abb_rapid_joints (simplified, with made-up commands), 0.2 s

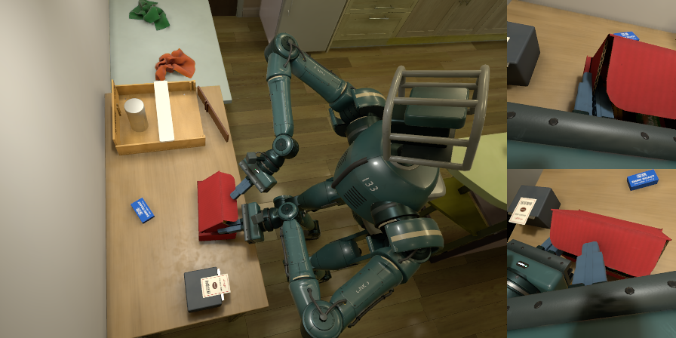R joints 115 30 -109 125 -127 57 84, 466 1 952, 67 37 -64, 49 -87 0, 0. L joints 92 31 -109 125 -164 87 105, 509 82 888, 91 -2 -41, -2 -100 -1, 2. Torso joints 279. Base. Camera 582 374 1817, -18 -46 -87, -98 13 14
T_ROB_R: MoveAbsJ [115.0,29.6,-108.5,124.9,-127.4,57.0,83.9], v10, fine, tool0;
T_ROB_R: g_MoveTo 0.0;
T_ROB_L: MoveAbsJ [92.3,31.5,-109.1,125.4,-164.4,86.6,105.3], v10, fine, tool0;
T_ROB_L: g_MoveTo 2.0;
Set_torso [278.6];
Set_base [0.0,0.0,0.0];

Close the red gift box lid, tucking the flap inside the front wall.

T_ROB_R: MoveAbsJ [115.9,30.0,-107.7,125.4,-125.7,57.5,83.4], v50, fine, tool0;
T_ROB_R: g_MoveTo 0.1;
T_ROB_L: MoveAbsJ [92.4,31.4,-109.0,125.3,-164.0,86.7,105.2], v10, fine, tool0;
T_ROB_L: g_MoveTo 2.9;
